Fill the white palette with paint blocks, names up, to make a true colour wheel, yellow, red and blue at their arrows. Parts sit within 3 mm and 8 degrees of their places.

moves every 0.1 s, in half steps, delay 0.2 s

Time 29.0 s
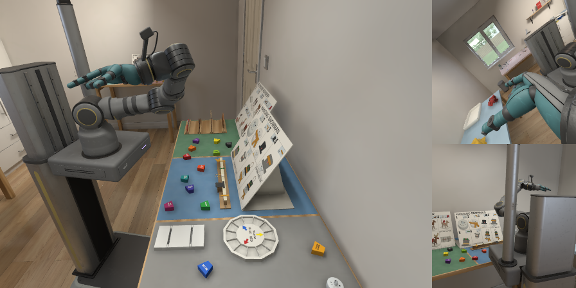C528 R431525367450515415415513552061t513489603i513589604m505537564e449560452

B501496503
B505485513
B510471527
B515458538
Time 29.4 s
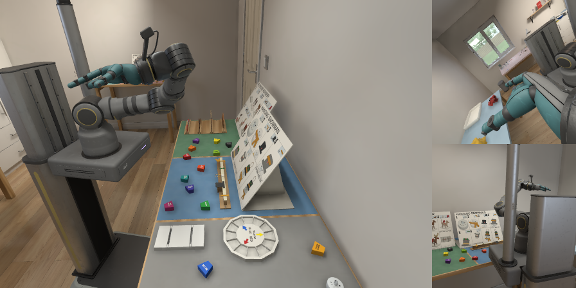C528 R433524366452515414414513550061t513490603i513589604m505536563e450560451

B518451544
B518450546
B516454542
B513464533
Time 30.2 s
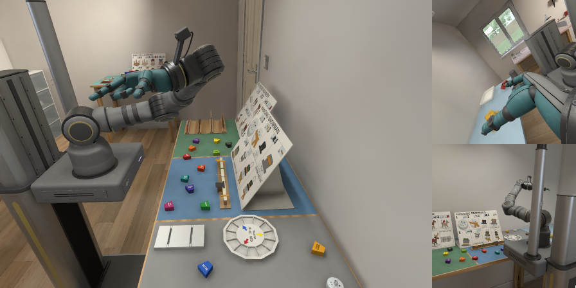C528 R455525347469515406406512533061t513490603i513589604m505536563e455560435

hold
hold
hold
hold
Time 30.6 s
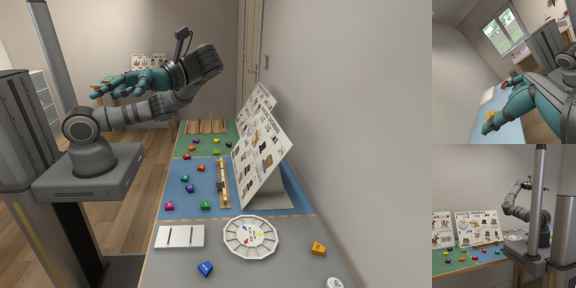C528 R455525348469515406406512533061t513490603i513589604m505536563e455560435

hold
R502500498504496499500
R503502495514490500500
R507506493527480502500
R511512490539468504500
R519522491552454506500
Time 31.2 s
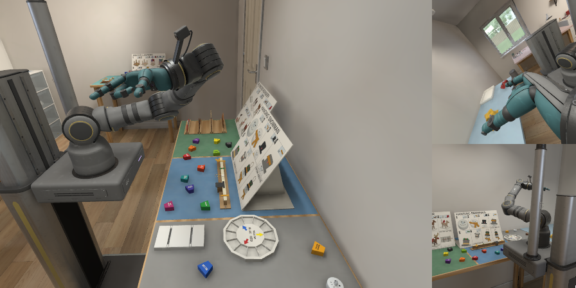C528 R455525347472519406405511530061t513490603i513589604m505536563e454558436

R531532493562440508500
R546546498569426513500
R560560510574410516500e434406553
R578576528577394522500
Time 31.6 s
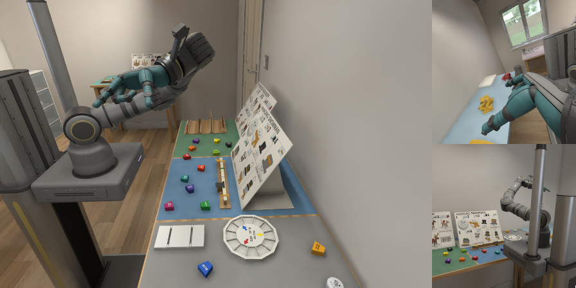C528 R460530346497548413400502504061t513490603i513589604m505536563e449548444

R594590553575380524500
R607602584569366527500
R613610619563354526500
R611612658555344525500
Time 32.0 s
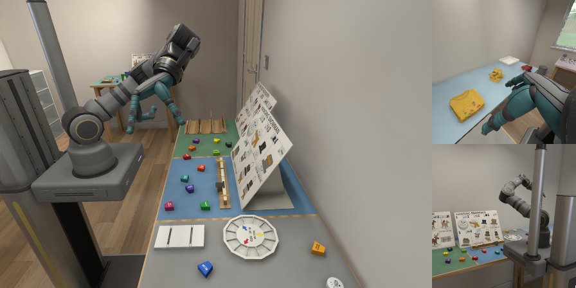C528 R475545353533583454418501443061t513490603i513589604m505536563e434530452

R601610694546336521500
R582604726537334514500
R553594751529334505500
R523580766524338498500e419438412
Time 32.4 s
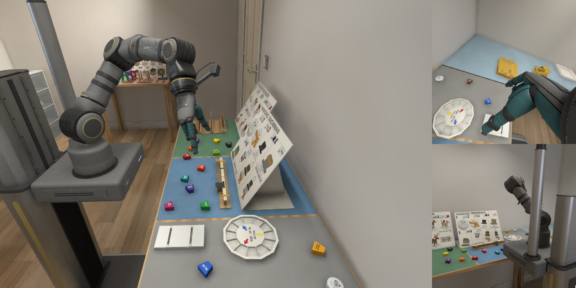C528 R494565383531593518496520402061t513490603i513589604m505536563e414514448

R492564769520344489500e437452403
R462548762517352483500e457466398
R435534746515364477500e473476395
R415520723514378473500e489486398
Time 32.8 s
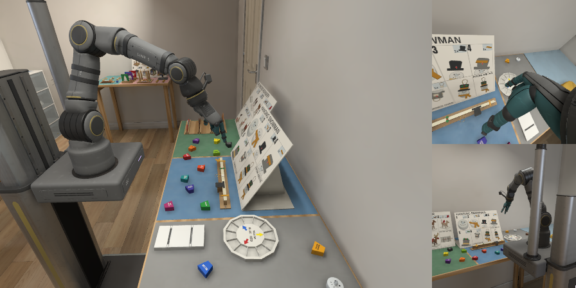C528 R497579430498589546577530444061t513490603i513589604m505536563e402505433

R404508694516392471500e501492407
R401500662514406471500e511500417
R406496631514422473500e517504430
R417494601512438476500
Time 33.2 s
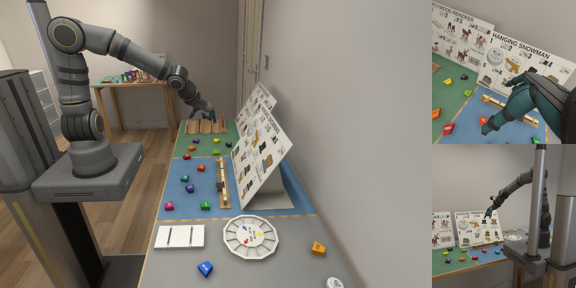C528 R482583469479588543598517513061t513490603i513589604m505536563e401503417

R433492574509454482500
R453494546506468489500
R474496525505482493500
hold
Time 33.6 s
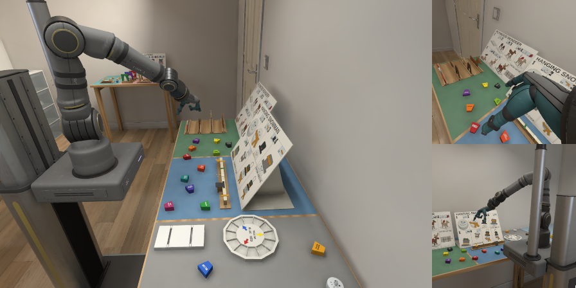C528 R468582486476589540588502548061t513490603i513589604m505536563e403504410

hold
hold
hold
hold
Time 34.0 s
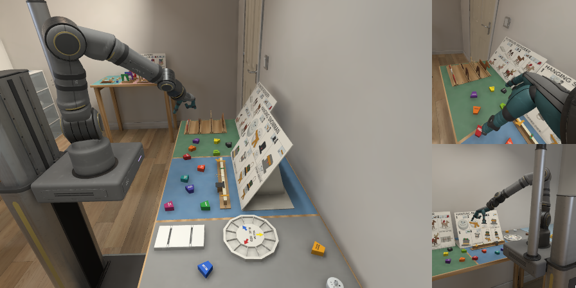C528 R465582488475588540585500553061t513490603i513589604m505536563e404505408

R502498498
hold
R502498498
R502498498
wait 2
R512502484504500499500t500502501i500498501
R520510474508500499500t500508501i500492501
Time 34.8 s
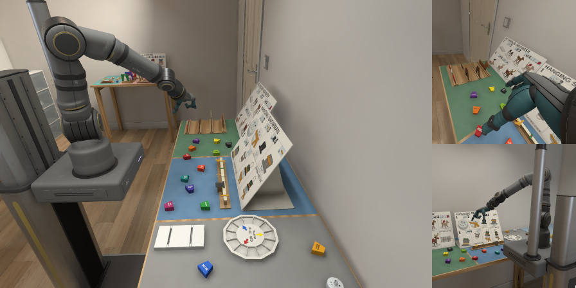C528 R465581488475588540585500553061t513490603i513589604m505536563e404505408

R518542477508500499500t500511501i500489501
R508582489504500501500t500512501i500488501
R498620498498500502500i500495500
R496644501493500505500t500506499i500496500
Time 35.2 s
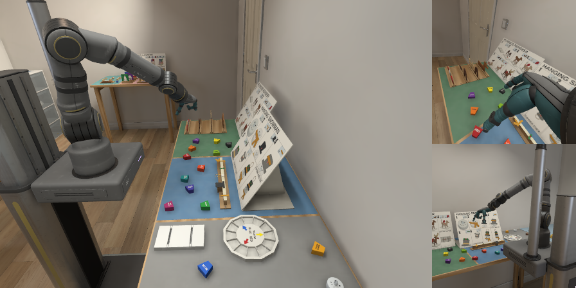C528 R468585485476587543585497553048t513497604i513579605m505536563e412508401

R496654499490500504500t500499499i499500500
R496654501t500505500i500487499m500500498
R493638505t500499500i500499500m500501500
R490616512t500506500i501494500m500500499
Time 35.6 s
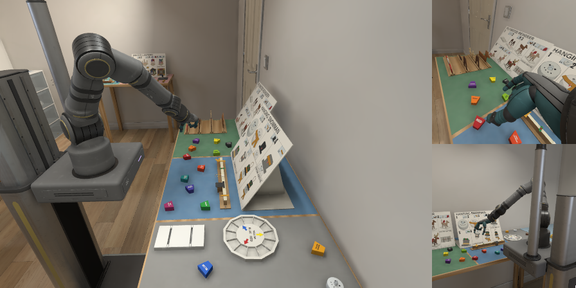C528 R468610485474587541585501553039t513504605i513574605m505536563e433522397

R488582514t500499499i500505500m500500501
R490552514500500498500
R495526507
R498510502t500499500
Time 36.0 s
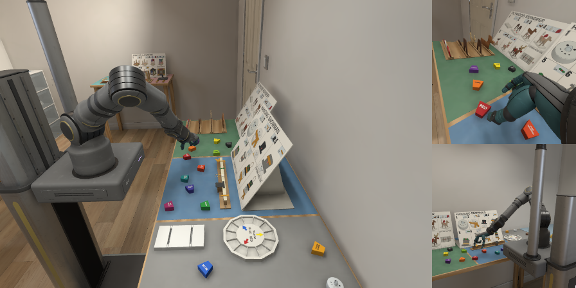C528 R466629487474588540585501553034t513507605i513570605m505536562e445537396

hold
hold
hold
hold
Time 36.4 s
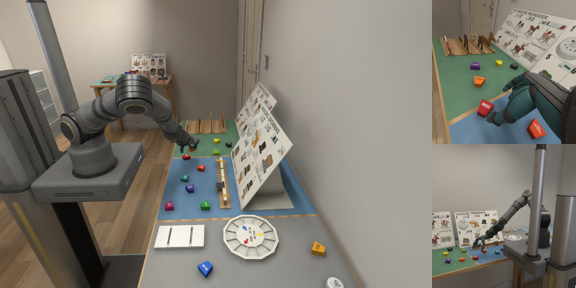C528 R465632488474588540585501553037t513505605i513573605m505536563e446538397

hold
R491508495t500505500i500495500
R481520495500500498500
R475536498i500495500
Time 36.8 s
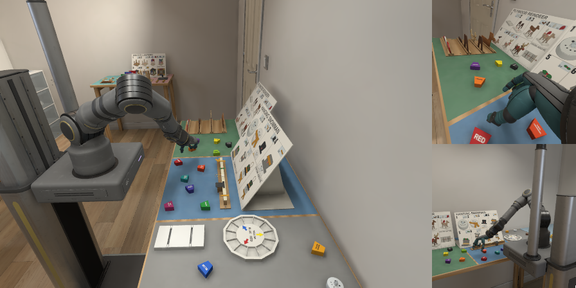C528 R465632488474588540585501553037t513505605i513573605m505536563e446539396

R474546504t500504500i500495500e522556488
R477548510t500504500i500495500
R482544513t500504500i500495500
R490532512500498500500t500504500i500495500
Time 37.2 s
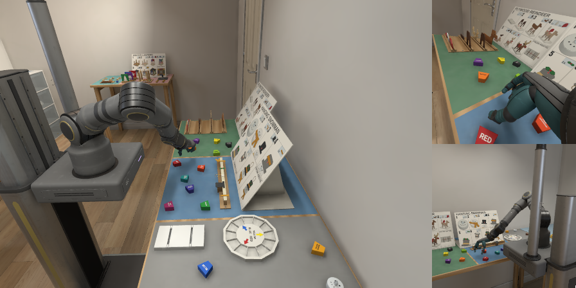C528 R461638488475588540585500553028t513511605i513566605m505536563e450547395

R493520507t500504500i500495500
Rt500504500i500495500
Rt500504500i500495500
R500500500t500505500i500495500
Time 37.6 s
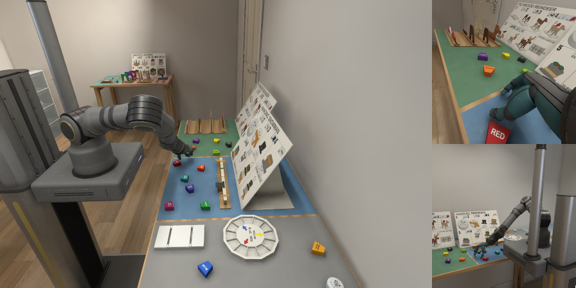C528 R459643490475588539584500554020t513515605i513560605m505536563e451552396

Rt500505500i500495500
Rt499505500i500495500
Rt499505500i500495500
Rt499505500i500495500
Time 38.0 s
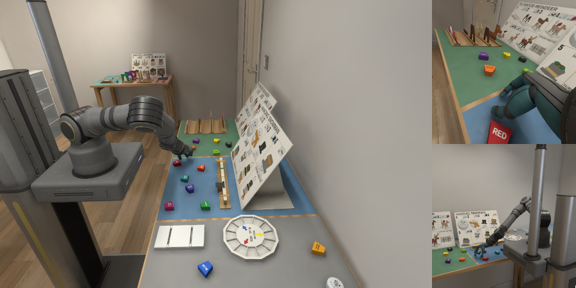C528 R459644490475588539584500554012t513521605i513554605m505536563e452552396

Rt500505500i501495500
Rt500505500i501494500
Rt500506500i500494500
Rt500506500i500495500
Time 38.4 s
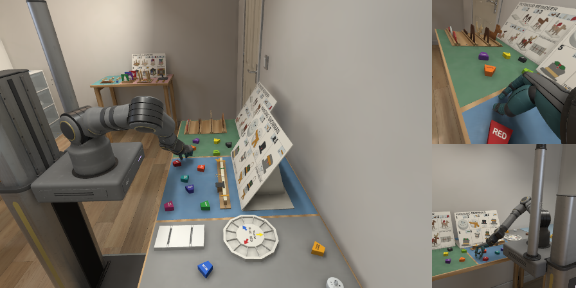C528 R459644490475588539584500554004t513526605i513548606m505536563e452552396

R502492500t500498500i499504500
R502472498t500491500i499513500
R498450488504500499500t500485500i499519500
R492426463510498500500t500482500i499520500
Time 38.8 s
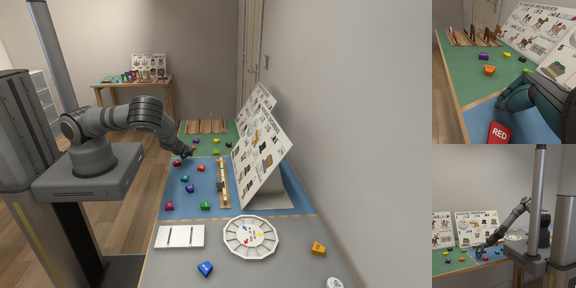C528 R459643490475588539584500554000t513530605i514546606m505536563e451551396

R487424433514494502500t500482500i500518500
R484454413513492504500
R482492414508492509500
R484520440506494509500
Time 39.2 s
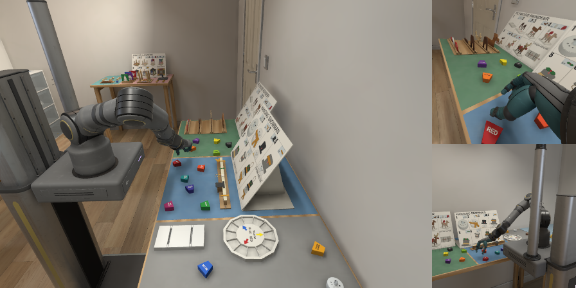C528 R458631483474586544583497555031t512510605i513569606m505536563e442543384

R489526469504496510500
R494518491
hold
hold
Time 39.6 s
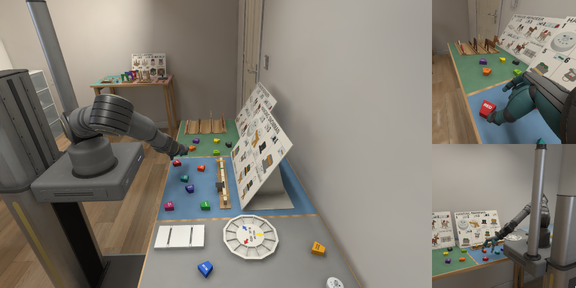C528 R455634474468583546581499558037t512505605i513572606m505536563e437547376

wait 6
R498500500
hold
hold
hold
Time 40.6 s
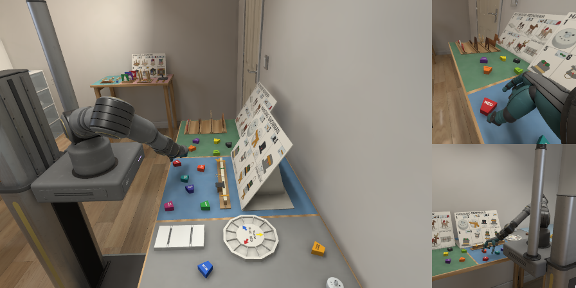C528 R455634474468583546581500558037t512505605i513573606m505536563e438547376

R497512505t500499500i500501500
R492524511500498500500t500503500i500497500
R488534516t500503500
R485538521
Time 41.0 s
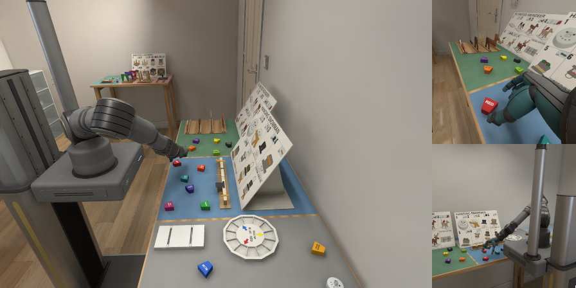C528 R454636475468583546581500558037t512505605i513572606m505536563e439549376

R487534518t500502500i500497500
R488530516t500502500i500496500
R491520510t500503500
R495512507i500495500
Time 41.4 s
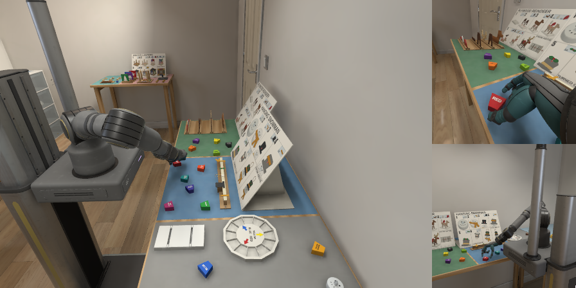C528 R452642478467583545581500559032t513508605i513568606m505536563e442556378

Rt500503500i500495500
Rt500503500i500494500
Rt500504500i500493500
Rt500504500i500493500
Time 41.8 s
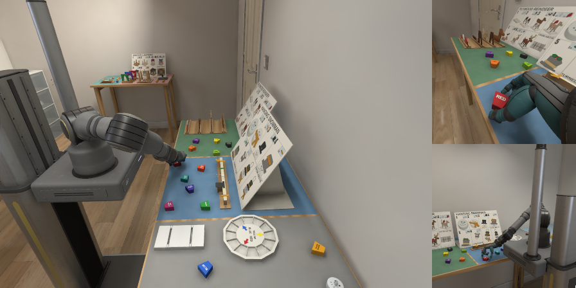C528 R451644479467583545581500559025t513511605i513562606m505536563e443558379

Rt500505500i500493500
Rt500505500i500493500
R500496498t500502499i500497499
R502478498500502500500t500507499i501492498m500500499
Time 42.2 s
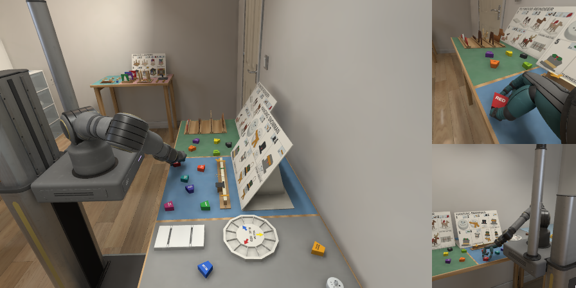C528 R451644479467583545581500559019t513515605i513556606m505536563e443558379

R507458495498506502500t501512498i502488496m500500497
R529436477497524505500t501516497i502485495
R553428455495542509500i502486495m500500497
R578436430494558511500t501517496i502485495m500500497
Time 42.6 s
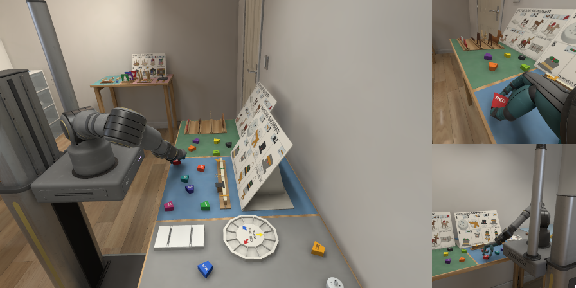C528 R453638478469583546584501555017t513515605i513554606m506537560e441551379

R593450414492564513500t501516497
R601468400490570514500m500500497
R598480391490572512500
R588488384489574510500
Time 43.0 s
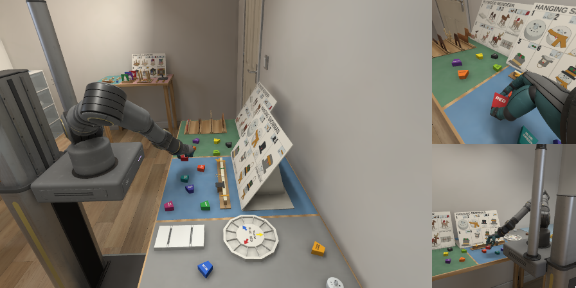C528 R468628464481583552597510521017t513516605i513554605m506537557e432535378

R579492379489574506500m500500498e467462507
R569494375488576504500e471470507
R560496371488576502500e476476504
R549496368488576500500m500501498e480482503
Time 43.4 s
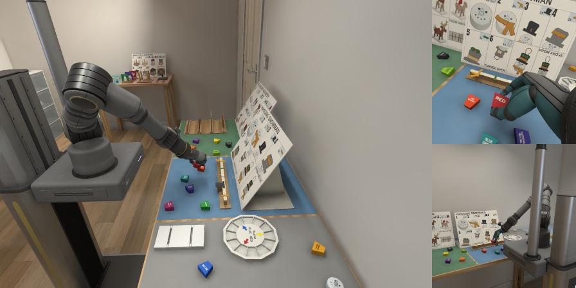C528 R483627443500586551596515475017t513516605i513554605m506537555e425528379

R541498368488578498500
R537500366487578496500
R533502367489578496500
R533504367489578494500
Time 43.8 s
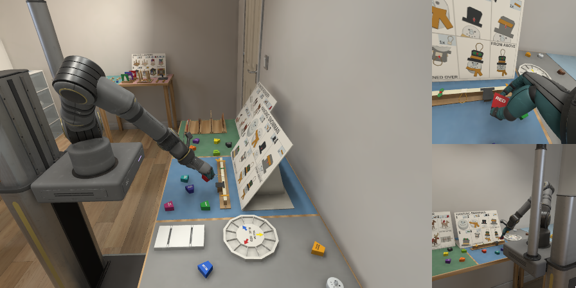C528 R492626420522589540574511434018t513516605i513554605m506538553e422525379

R533504371489580492500
R536506374490580491500
R538508376490580491500
R543510381492580489500
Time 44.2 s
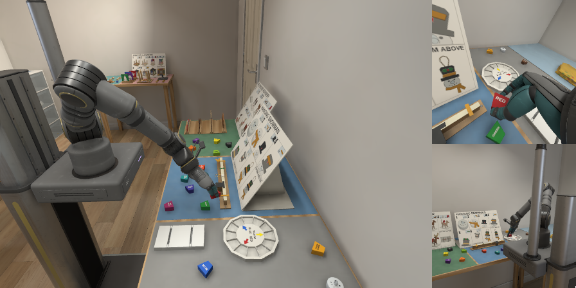C528 R498627396541589520535504407018t513516605i513554605m506538553e425528378

R550512384492580487500e546568484
R555516390492580487500e551582488
R553524394494576489500e557586499
R548534411494568491500
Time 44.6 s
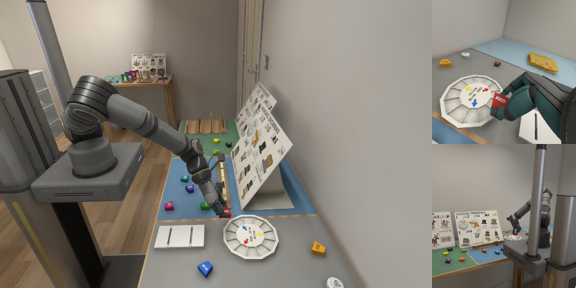C528 R507628375551586494488500401018t513516605i513554605m506538553e432539375

R539538431497556492500
R525536457497542494500
R515530477497526496500
R507520493498514498500
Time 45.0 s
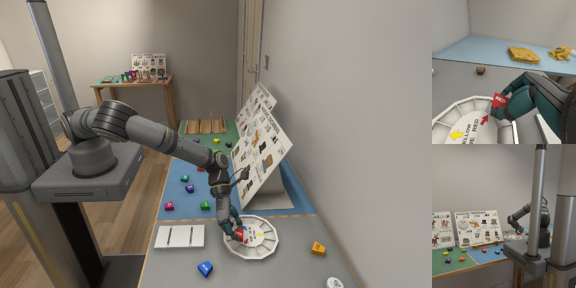C528 R514633361549583474453500412018t513516605i513554605m506538553e440552377

R502510498
hold
hold
hold
